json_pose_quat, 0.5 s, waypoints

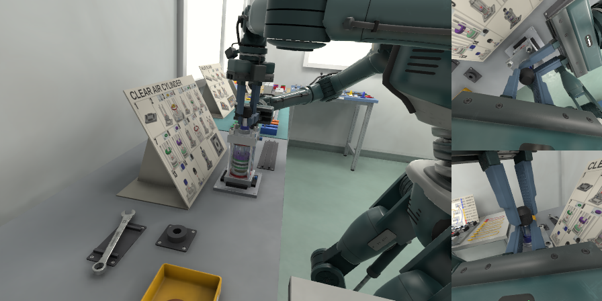R 447 -68 966, 12 99 0, 99 -12 0, 15. L 448 -65 998, 1 1 -100, -81 -59 -1, 27. Base. Camera 376 608 1143, 16 -92 -37, -98 -20 7
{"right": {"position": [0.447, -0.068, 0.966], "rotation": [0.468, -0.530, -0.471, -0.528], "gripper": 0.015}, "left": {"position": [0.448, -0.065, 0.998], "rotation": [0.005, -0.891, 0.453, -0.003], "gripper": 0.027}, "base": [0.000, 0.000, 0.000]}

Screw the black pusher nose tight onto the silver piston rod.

{"right": {"position": [0.447, -0.067, 0.967], "gripper": 0.000}, "left": {"position": [0.448, -0.064, 0.997], "rotation": [0.007, -0.875, 0.485, -0.004], "gripper": 0.042}}
